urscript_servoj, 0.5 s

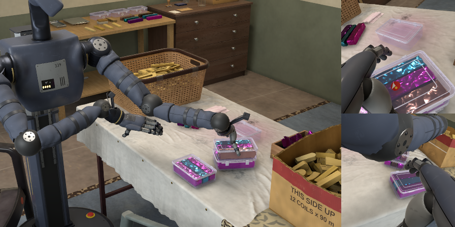R joints 55 -1 -87 101 25 -53 64, 346 273 156, -12 42 -90, 66 71 24, 96, tips 15 -32 110, 21 126 110, 4 127 112, -13 127 108, -30 122 87. L joints 49 19 17 41 -47 -95 124, 557 606 89, 18 35 -92, 82 -57 -6, 96, tips 15 33 110, 21 -126 111, 4 -127 112, -12 -127 108, -30 -122 88. Torso joints 698. Camera 1790 -624 1035, -74 53 -42, 58 81 0
servoj([0.9652, -0.0200, -1.5189, 1.7657, 0.4422, -0.9176, 1.1228]) # right
rq_move(0) # right
set_thumb([0.015, -0.032, 0.110]) # right
set_index([0.021, 0.126, 0.110]) # right
set_middle([0.004, 0.127, 0.112]) # right
set_ring([-0.013, 0.127, 0.108]) # right
set_little([-0.030, 0.122, 0.087]) # right
servoj([0.8575, 0.3241, 0.2957, 0.7211, -0.8227, -1.6599, 2.1628]) # left
rq_move(0) # left
set_thumb([0.015, 0.033, 0.110]) # left
set_index([0.021, -0.126, 0.111]) # left
set_middle([0.004, -0.127, 0.112]) # left
set_ring([-0.012, -0.127, 0.108]) # left
set_little([-0.030, -0.122, 0.088]) # left
set_torso([0.698])

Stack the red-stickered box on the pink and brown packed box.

servoj([0.9648, -0.0198, -1.5189, 1.7666, 0.4413, -0.9180, 1.1233]) # right
set_ring([-0.013, 0.127, 0.107]) # right
set_little([-0.030, 0.123, 0.087]) # right
servoj([0.8138, 0.3144, 0.3035, 0.9478, -0.8169, -1.7768, 2.0307]) # left
set_ring([-0.012, -0.128, 0.107]) # left
set_little([-0.030, -0.123, 0.087]) # left
